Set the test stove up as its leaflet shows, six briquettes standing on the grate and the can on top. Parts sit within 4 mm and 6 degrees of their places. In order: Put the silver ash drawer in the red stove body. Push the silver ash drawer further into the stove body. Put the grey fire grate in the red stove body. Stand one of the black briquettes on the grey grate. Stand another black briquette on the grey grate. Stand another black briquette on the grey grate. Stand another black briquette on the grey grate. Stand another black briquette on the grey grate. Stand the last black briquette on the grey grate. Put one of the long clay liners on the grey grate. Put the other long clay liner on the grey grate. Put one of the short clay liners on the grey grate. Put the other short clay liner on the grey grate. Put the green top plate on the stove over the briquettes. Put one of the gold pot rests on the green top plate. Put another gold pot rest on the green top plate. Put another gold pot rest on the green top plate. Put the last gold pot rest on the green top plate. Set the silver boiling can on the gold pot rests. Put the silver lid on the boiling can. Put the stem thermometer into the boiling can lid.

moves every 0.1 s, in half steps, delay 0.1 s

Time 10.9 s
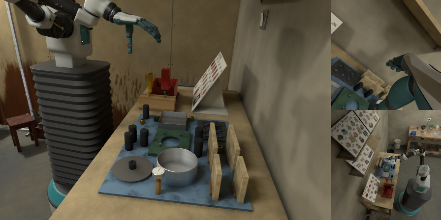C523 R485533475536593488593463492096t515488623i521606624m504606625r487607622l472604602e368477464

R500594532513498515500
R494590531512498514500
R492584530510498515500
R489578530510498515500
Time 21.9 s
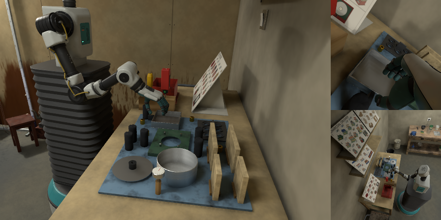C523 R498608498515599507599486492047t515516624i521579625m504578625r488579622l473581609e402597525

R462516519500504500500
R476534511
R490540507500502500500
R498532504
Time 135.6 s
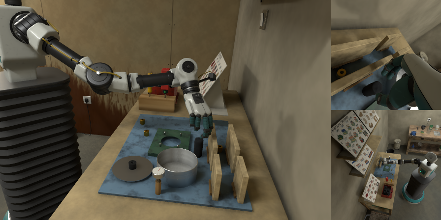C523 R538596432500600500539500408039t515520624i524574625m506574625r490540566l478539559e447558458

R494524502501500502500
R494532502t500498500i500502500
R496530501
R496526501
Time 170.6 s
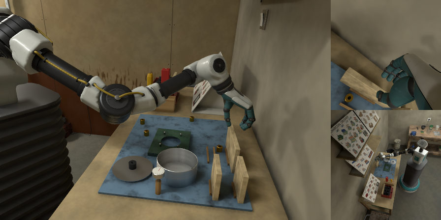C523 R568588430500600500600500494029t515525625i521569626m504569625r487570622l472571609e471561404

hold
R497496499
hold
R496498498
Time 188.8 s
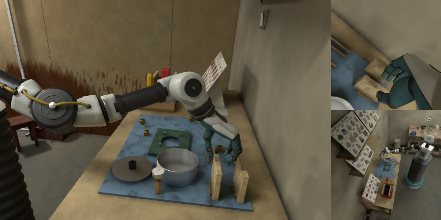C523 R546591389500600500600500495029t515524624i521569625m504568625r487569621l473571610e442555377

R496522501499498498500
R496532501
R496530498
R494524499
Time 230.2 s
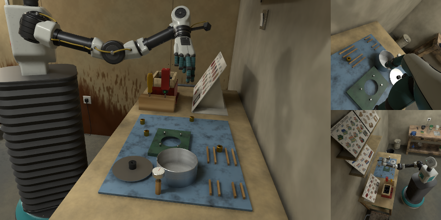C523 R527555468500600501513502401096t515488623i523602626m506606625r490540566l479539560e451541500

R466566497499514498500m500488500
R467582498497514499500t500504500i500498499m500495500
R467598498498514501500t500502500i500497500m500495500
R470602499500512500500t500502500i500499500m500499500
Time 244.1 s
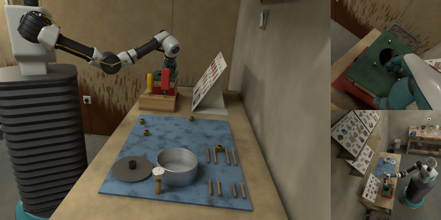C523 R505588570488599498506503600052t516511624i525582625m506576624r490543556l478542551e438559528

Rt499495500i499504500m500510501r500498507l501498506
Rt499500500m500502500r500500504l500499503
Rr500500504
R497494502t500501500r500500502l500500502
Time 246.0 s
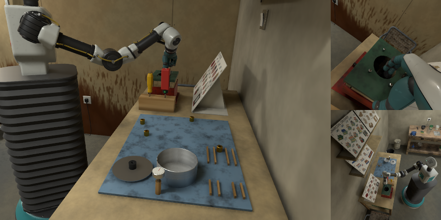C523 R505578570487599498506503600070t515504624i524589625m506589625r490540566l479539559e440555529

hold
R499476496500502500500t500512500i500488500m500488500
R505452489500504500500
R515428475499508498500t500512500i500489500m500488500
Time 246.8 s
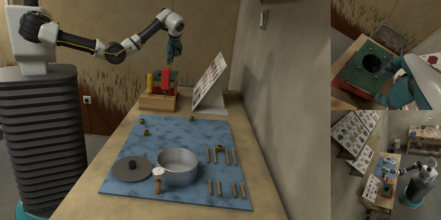C523 R511562562488599499516503599041t515520625i524576626m506575625r490540566l479539559e446546525

R549442420498530497500t500509499i500496499m500496499r500500499l500500499
R545454413498532497500t500503500i500498500m500499500r500499500l500499500
R540462410498536497500t500509498i499494499m500494498r500500499l500500499
R530474409497538495500t500498500i500500501m500500501r500500501l500500501
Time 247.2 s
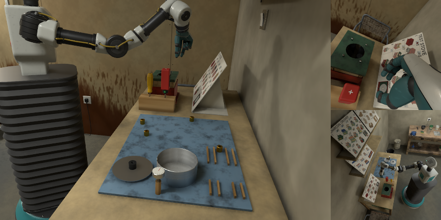C523 R523549542489599500541504591032t515524624i524571625m506571625r490540566l479539559e451537516

R519486414497538495500i500501500m500501500
R502500418497538495500
R488510423498536497500m500501500
R472522427498538497500
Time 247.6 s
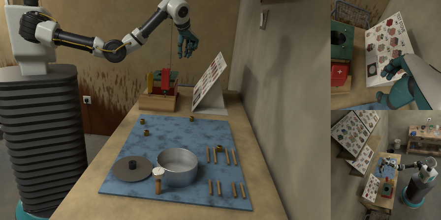C523 R527548524493600501565504576033t515523624i524571625m506571625r490540566l479539560e451541505

R456532433498538497500
R441544439498538497500
R430552444498536497500
R423560451499534498500
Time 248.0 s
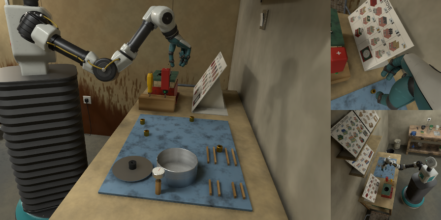C523 R517556509496600502583502555034t515522624i524571625m506571625r490540566l479539560e444558491

R420564458499530498500
R421572462497528499500
R424576470497526499500
R427578475499522498500
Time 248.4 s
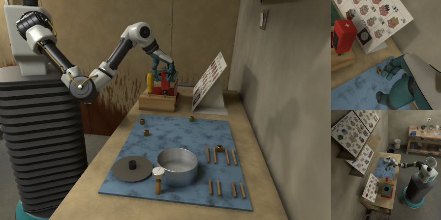C523 R501571500499600501594501535034t515522624i524571625m506571625r490540566l479539560e427573469

R432582479500520500500
R438588480500518500500
R444592482500516500500
R455590487499514498500
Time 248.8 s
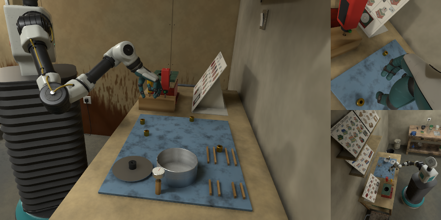C523 R487590495500600500598500521034t515522624i524571625m506571625r490540566l479539560e406577450

R467584491499510498500
R479570498500506500500
R490552500
R496528501
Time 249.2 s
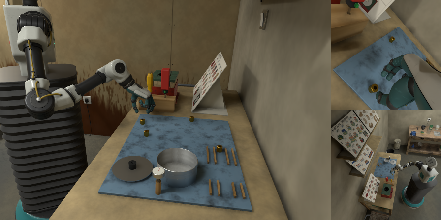C523 R481607493500600501599500514034t515522624i524571625m506571625r490540566l479539560e392582449

R498508501498500501500
hold
hold
hold
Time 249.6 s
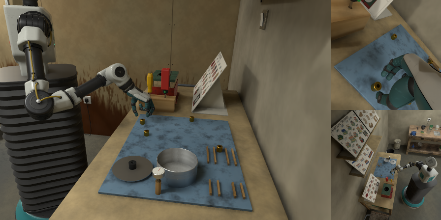C523 R481609493500600500599500514034t515522624i524571625m506571625r490540566l479539560e390584451

hold
R501498504
R502498503
hold
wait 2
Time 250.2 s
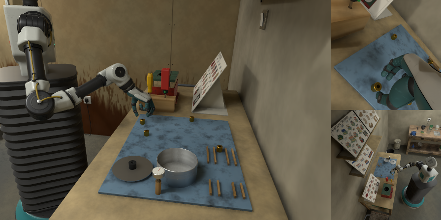C523 R481609493500600500599500514034t515522624i524571625m506571625r490540566l479539560e390585452

R499516503
R499534503
R498538501
R498530501
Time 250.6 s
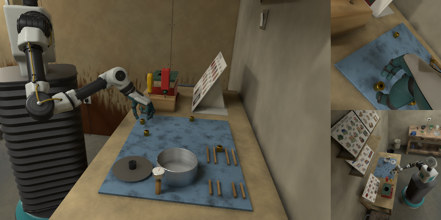C523 R481614493500600500599500514034t515522624i524571625m506571625r490540566l479539560e389587454

R499516503
hold
hold
R498498501
Rt500504500i500496500m500495500
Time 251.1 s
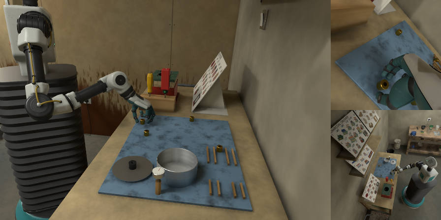C523 R481617493500600500599500514034t515522624i524571625m506571625r490540566l479539560e387589456

hold
R499496503t500504500i500496500m500495500
Rt500503500i500496500m500495500
Rt500503500i500496500m500495500
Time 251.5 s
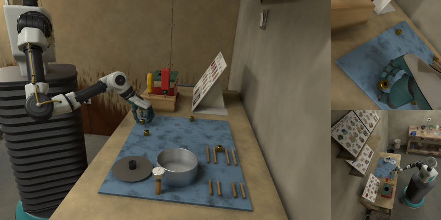C523 R481617493500600500599500514026t515526624i524567625m506566625r490540566l479539560e387588456

Rt500503500i500496500m500495500
Rt500503500i500496500m500495500
Rt499503500i500496500m500495500
Rt499501500i500496500m501500500
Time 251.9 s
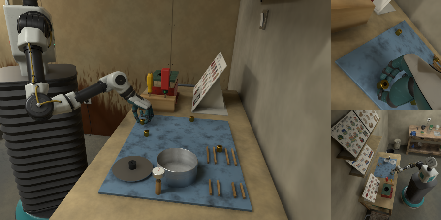C523 R481617493500600500599500514018t516529624i524563625m506561625r490540566l479539560e387588456

Rt499499500i500495500m500501499
Rt500501500i500499500m500498499
Rt501506499i500499499m499495499r500500499l500500499
Rt501511498i499498499m500494499r500500497l500500497
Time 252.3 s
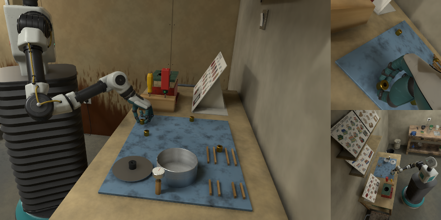C523 R481617493500600500599500514017t515528624i524559626m506561625r490540566l479539560e387588456

Rl501500497
Ri499496499r500500497
Rm500495498r500500497l501501497
R499496503
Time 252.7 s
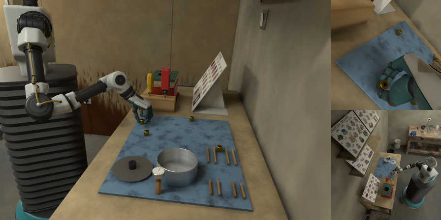C523 R481617493500600500599500514015t515530625i523560625m507559626r490540563l479539557e387588456

R499480503m499494498r500500497
R502462503t500510497r500500497l500500498
R513442508499498498500l500500498
R527432515500494500500m500494497r500501497l500500498
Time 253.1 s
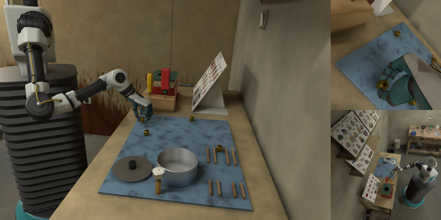C523 R482614493500600500599500514014t515530625i524560625m506559626r491540560l479540554e388587454

R551428528500488500500l500501498
R570436539500484500500
R581444547500484500500i499495498r499501499
R586448550500482500500t500511497r499501499l500501499
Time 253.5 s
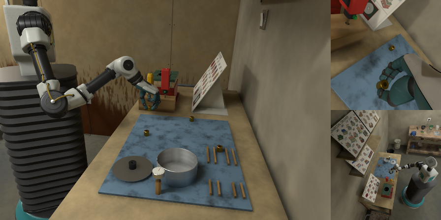C523 R492600498500600500598500522014t515530624i524560625m506559626r491541557l479541552e402587462

R585452553499480498500t500512497m500493497
R582456555499478498500r500501499
R580458559500478500500
R577458563499478498500
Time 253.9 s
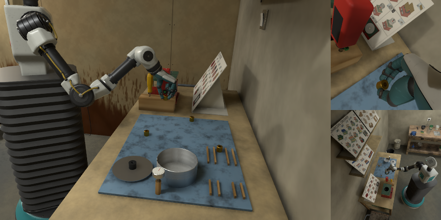C523 R510591509500600500593500536014t515530624i523559625m507559625r490542556l478542551e422584484

R570460571501478497500
R563462578501476497500
R553464585499474498500
R546466592499474498500
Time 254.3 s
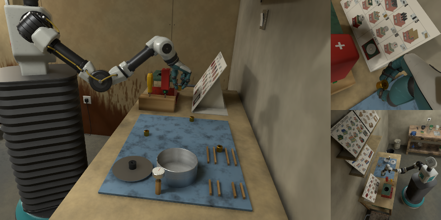C523 R526583524499600500586501551014t515530624i523559625m507559625r490542556l478542551e436571502

R530468601501474497500
R514472602501474497500
R499476605502474499500
R489478604502474499500
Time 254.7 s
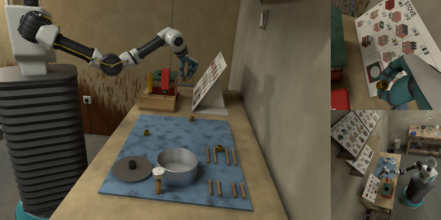C523 R533577544500600500574501567014t515530624i523559625m507559625r490542556l478542551e443556518

R478482605499476498500
R469482604499478498500
R462486604500478500500
R458488602502478499500
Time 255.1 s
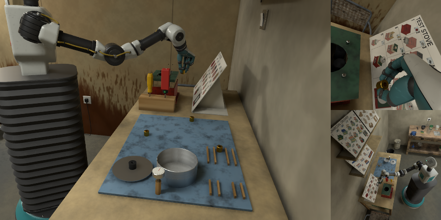C523 R530574567500600499560501580014t515530624i523559625m507559625r490542556l478542551e443548530

R455492597502478499500
R454496595500480500500
R457500585500482500500
R461504570502486499500
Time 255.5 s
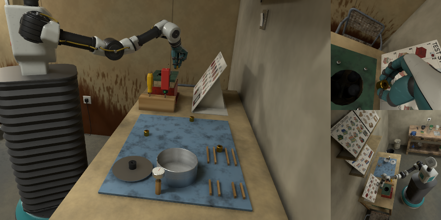C523 R521573587500600499547501588014t515530624i523559625m507559625r490542556l478542551e439544540

R475514541500492500500
R488520518500496500500
R497512502i500496499r500501500
hold
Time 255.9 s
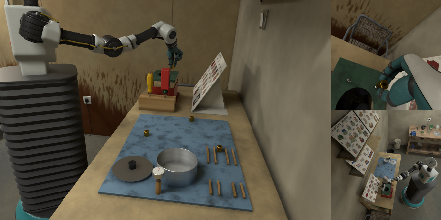C523 R516576598500600499540500591014t515530624i523559625m507559625r490542556l478542551e437542545

hold
hold
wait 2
R494496499
R493496500
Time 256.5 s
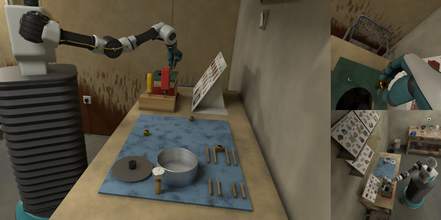C523 R516577598500600500540500591014t515530624i524559625m507559626r490543556l478542551e437543545

hold
R496496501t501512497m499492496
hold
hold
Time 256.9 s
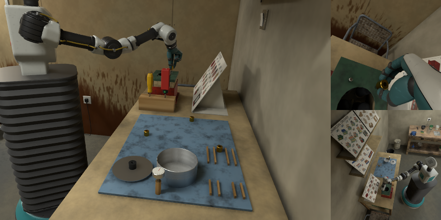C523 R516577597500600500540500591014t515530624i524559625m507559625r490543556l478542551e436544545

R498504501
R498510501501500502500
R497512499
R497510499
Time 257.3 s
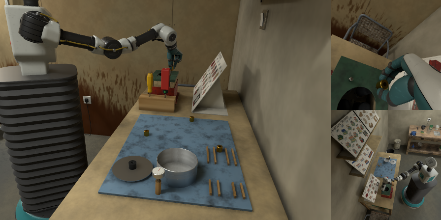C523 R516579597500600500540500591014t516530624i524559625m506558625r490543556l478542551e436544545

R496512501
R496510501
R496508501
R498504501
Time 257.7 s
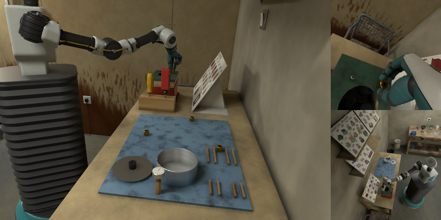C523 R516581597499600500540500591014t516530624i524559625m506558625r490543556l478542551e436545544

R498502501
hold
R496498501
hold
hold
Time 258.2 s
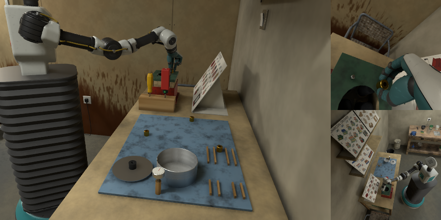C523 R516582597499600500540500591014t516530624i524559625m506558625r490543556l478542551e436545544

Rt499509498i499497499m500495498
Rt500503499i500499499m500498499
Rt500499500i500501500m500501500
Rt500497500i500503500m500503500
Rt500495500i500505500m500505500
Rt500493500i500509500m500511500r500498503l500498504
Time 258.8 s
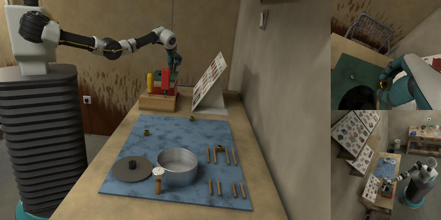C523 R516582597499600500540500591017t516528625i524561625m506560625r490543556l478542551e436545544

Rt499497500i500507500m500509500r500499503l500499503
Rm500505500r500498507l501498506
R497492499r500500504l500500503
R497474499t500501500r500500504l500500503
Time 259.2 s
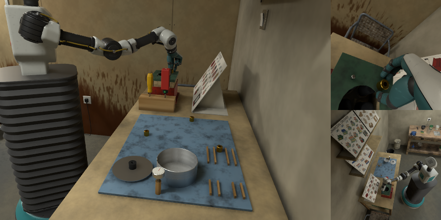C523 R516583597499600500540500591031t515523625i524569625m506570625r490542560l478540554e436545544

R499456496500502500500r500500502l500500502
R511454470500510500500
R525466441500520500500r500500502
R538480418500528500500r500500502l500500501
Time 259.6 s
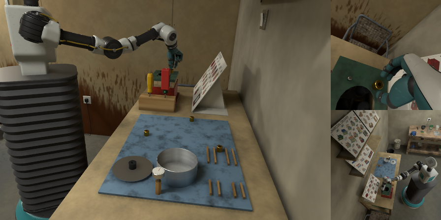C523 R517576595499600500543500590030t515524625i524569625m506569625r490541564l478540558e437544544

R545490406500532500500r500499501
R545496399500534500500r500499501l500499501
R542500398500534500500
R537504399498536501500l501499501
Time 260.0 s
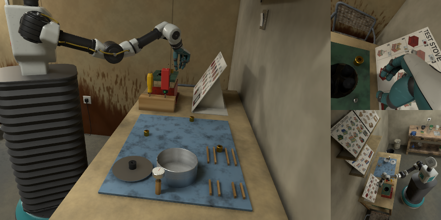C523 R527574576499600501562500578030t515524625i524569625m506569625r490540566l478540559e441548535

R535502399497536499500
R527504399499536498500
R522508398499538498500
R514510396500538500500
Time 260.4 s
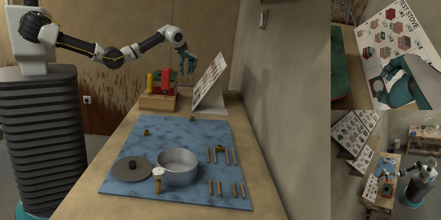C523 R535575554500600501580500559030t515524625i524569625m506569625r490540566l479539560e443553525

R506510399500538500500
R498512402497538499500
R489514403497538499500
R477514407500536500500
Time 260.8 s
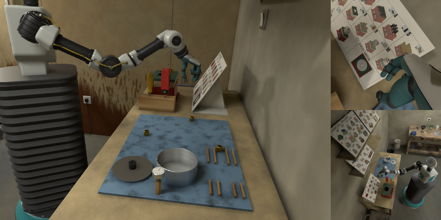C523 R537578532500600501594500534030t515524625i524569625m506569625r490540566l479539560e442561514

R468516408500536500500
R461518411498538501500
R452522412498538501500
R444522415500536500500
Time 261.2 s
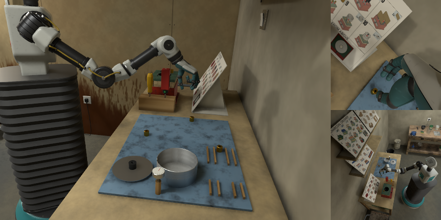C523 R531583511500600501600500507030t515524625i524569625m506569625r490540566l479539560e436571502

R437524415498536501500
R430526419498536501500
R426528424498536501500
R423528427500534500500
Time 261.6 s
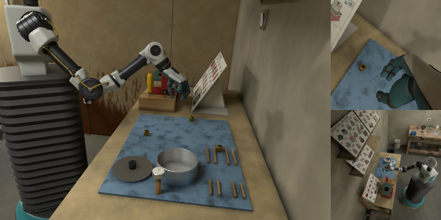C523 R518588493500600500598500480030t515524625i524569625m506569625r490540566l479539560e426581486

R422532429500532500500
R420534433498532501500
R420538436499532503500
R427542443501528502500
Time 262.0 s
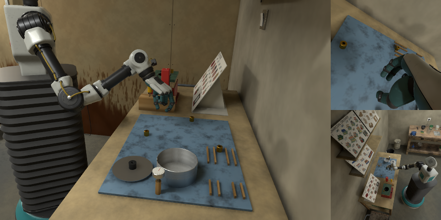C523 R502596478501600500590499457030t515524625i524569625m506569625r490540566l479539560e411585467

R437544451500524500500
R456542467500516500500
R475536481501510502500
R488520494
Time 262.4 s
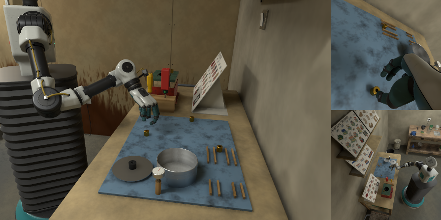C523 R489605467501600500581499442030t515524625i524569625m506569625r490540566l479539560e397581450

hold
R499498503
hold
hold
hold
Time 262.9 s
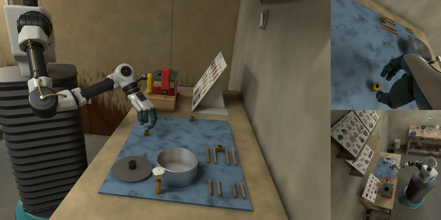C523 R488608466500600500580500440030t515524625i524569625m506569625r490540566l479539560e396580449

R501498502
hold
hold
R499496503
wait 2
R499518503t500498500i500502500m500502500
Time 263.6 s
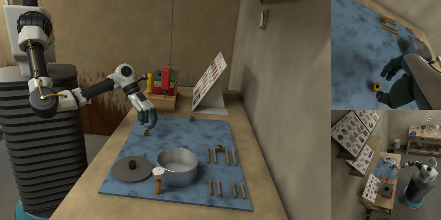C523 R488609466500600500580500440030t515524625i524569625m506569625r490540566l479539560e396581449

R499538503497500499500
R499540503
R499528503
R498514501
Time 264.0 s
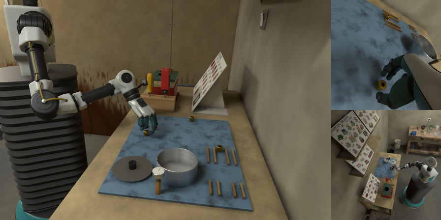C523 R488616466500600499580500440034t515522625i524571625m506571625r490540566l479539560e394585453

R498504501
hold
hold
Rt500506500i500496500m500495500
hold
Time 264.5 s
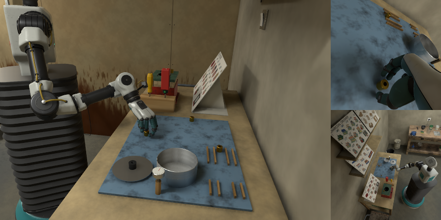C523 R488617466500600499580499440034t515522625i524571625m506571625r490540566l479539560e393586454

Rt500506500
Rt500505500i500496500m500495500
Rt500505500i500496500m500495500
Rt500505500i500496500m500495500
